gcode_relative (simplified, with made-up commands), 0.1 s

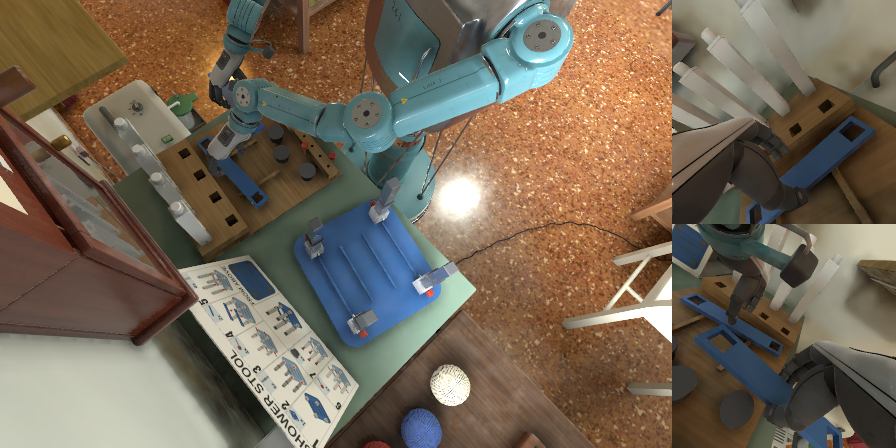R 500 -188 843, -7 14 -99, 99 11 -6, 35, tips 15 22 124, 21 73 125, 4 73 125. L 589 -28 831, -1 -1 -100, -97 -26 1, 53, tips 15 -13 124, 21 -81 126, 4 -81 125. Base. Camera 627 485 1732, -21 -25 -95, -87 48 7

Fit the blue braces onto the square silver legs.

T1 G91 G1 X0.0 Y0.0 Z0.0 A0.0 B0.0 C-0.2 S20.5
T2 G91 G1 X0.0 Y0.5 Z-0.4 A0.1 B-0.1 C-0.1 S53.0
